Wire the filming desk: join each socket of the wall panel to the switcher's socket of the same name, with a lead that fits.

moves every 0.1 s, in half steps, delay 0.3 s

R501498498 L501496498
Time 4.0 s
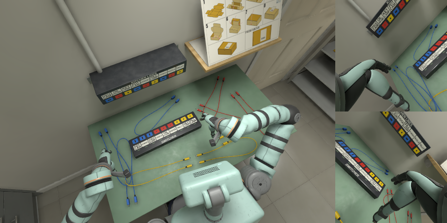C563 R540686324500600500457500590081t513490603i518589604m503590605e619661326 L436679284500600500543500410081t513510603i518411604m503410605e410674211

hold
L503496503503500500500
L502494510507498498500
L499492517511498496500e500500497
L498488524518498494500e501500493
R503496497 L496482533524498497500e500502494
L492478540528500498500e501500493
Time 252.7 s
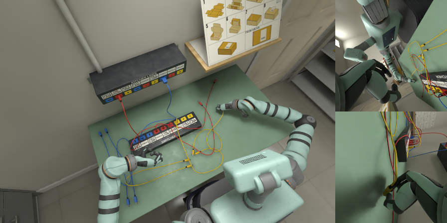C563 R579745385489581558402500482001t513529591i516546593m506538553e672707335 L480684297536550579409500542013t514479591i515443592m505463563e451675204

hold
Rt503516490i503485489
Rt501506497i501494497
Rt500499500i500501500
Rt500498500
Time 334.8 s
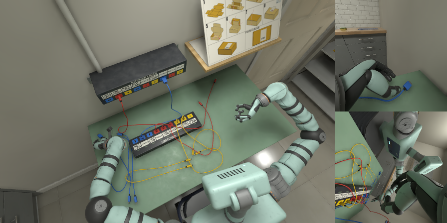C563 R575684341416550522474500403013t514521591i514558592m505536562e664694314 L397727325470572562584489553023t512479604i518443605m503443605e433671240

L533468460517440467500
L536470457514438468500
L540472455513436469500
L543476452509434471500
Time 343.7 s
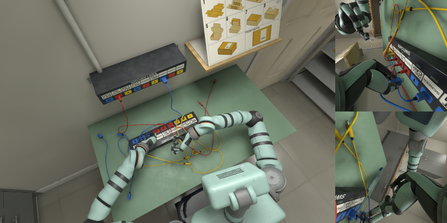C563 R495710311416550522475500403013t514521591i514557592m505536562e604705342 L467722330471568567410505456006t512470604i517452605m503451604e426683226

L499506504t502480492i499515494
L501500498501500498500t502484494i499512495m500504498
R501498498
L503498500
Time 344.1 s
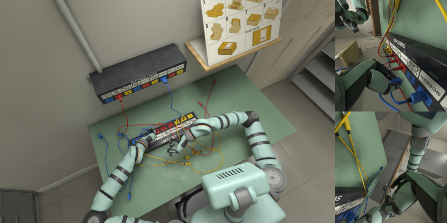C563 R493710310416550522474500403013t514521591i514557592m505536562e602705341 L465726335471568568410506456007t512470604i517452605m503451604e427684230

hold
hold
R503496500 L504496498
L506496500
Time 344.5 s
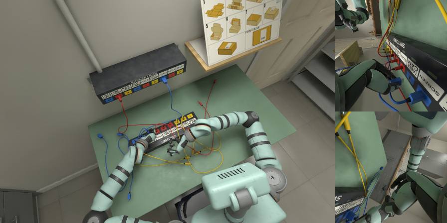C563 R493710310416550522474500403013t514521591i514557592m505536562e602705341 L465727335472568568410507456007t512470604i516451605m503451604e427685230

R503496500
L504498498
hold
hold
L503500497499502504500t502476489i500518492m501507497
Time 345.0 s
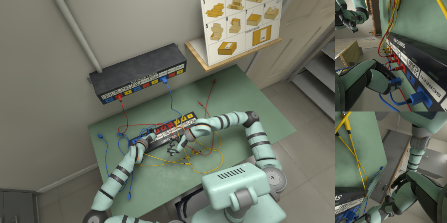C563 R493710310416550522474500403013t514521591i514557592m505536562e602705341 L465727335472568568410507456007t512470604i516451605m503451604e427685230

L504504498499504507500t503470484i500522489m501509496
L504510498498504509500t503469484
L504514498497504510500i498522489m500510495
L504510498499504507500
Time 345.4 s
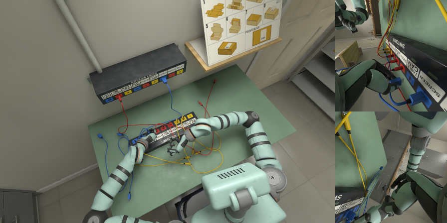C563 R493710310416550522474500403013t514521591i514557592m505536562e602705341 L466727335471567568410505457007t512470604i518452605m504450604e427685231

L504504498499502504500
hold
hold
L504498498505494491500
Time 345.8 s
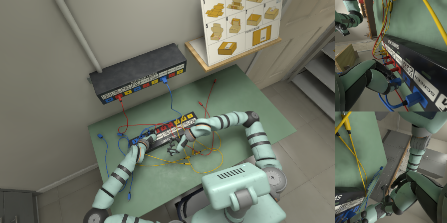C563 R493710310416550522474500403013t514521591i514557592m505536562e602705341 L466730335469566568408499460006t511470604i518452605m503450605e427685232

L503498497507490482500
L501500498505492488500t506469484m501511495
L501500498
L503502500
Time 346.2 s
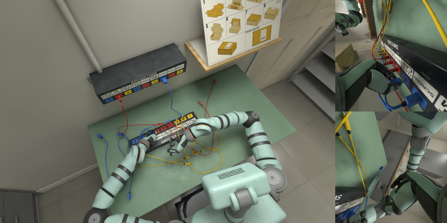C563 R493710310416550522474500403013t514521591i514557592m505536562e602705341 L466731335470567568410503457006t511470604i518452605m503450605e426687231

L501504498
L503504497
L503504497
L504506498
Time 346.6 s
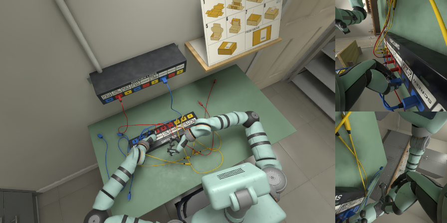C563 R493710310416550522474500403013t514521591i514557592m505536562e602705341 L466732335471567569411507455006t511470604i518453605m504450605e426688231

L503506500t508466480i498524487m500512494
Lt509462477i498527485m500514493
Lt510459472i498529482m500515491
R501498498 L501504498
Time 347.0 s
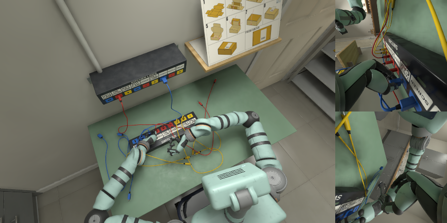C563 R493710310416550522474500403013t514521591i514557592m505536562e602705341 L466733335471566569411507455006t510470604i518453605m504450605e426689231

Lm498515492
Lt511460473
hold
hold
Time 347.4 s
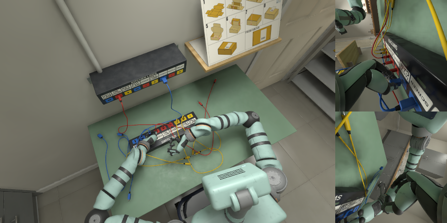C563 R494710310416550522474500403013t514521591i514557592m505536562e602705341 L466733335471566569411507455005t509469603i518453605m507450604e426690231

hold
hold
L500506500
L499510502
